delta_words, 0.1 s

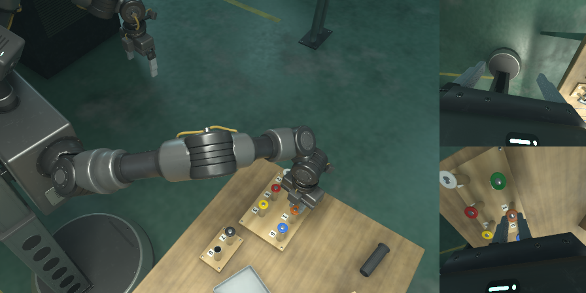R 223 1015 566, 0 100 1, 72 0 -70, 20. L -253 839 987, 0 100 0, 72 0 -70, 110. Camera 1127, 0 79 61, 100 0 0

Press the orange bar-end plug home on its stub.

R left 1 down 12 tipaway 0 L away 1
